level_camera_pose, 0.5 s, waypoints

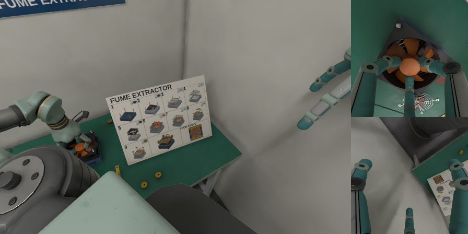R 308 212 219, 0 100 0, -79 0 62, 142, tips 0 -82 147, 71 41 147, -71 41 147. L -403 566 373, -1 100 5, 100 1 -3, 38, tips 0 28 146, 23 -13 146, -23 -14 146. Base. Head 38 46. Camera 645, 0 72 69, 100 0 0
R577553305500600500421500562142t500500500i500500500m500500500 L399641343499600505600501497038t500500500i500500500m500500500 B500500500 E500500

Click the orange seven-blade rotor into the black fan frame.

L399641343499600504600501497021t500496499i497502499m503502500
